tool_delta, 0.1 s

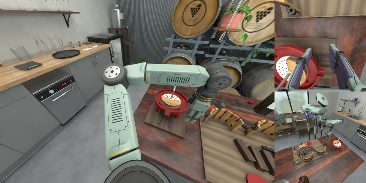R 284 412 295, 4 100 8, -42 9 -90, 45. Base. Head 0 40. Camera 555, 0 64 77, 100 0 0

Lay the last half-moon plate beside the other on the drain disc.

R547528524496501500523 B500500500
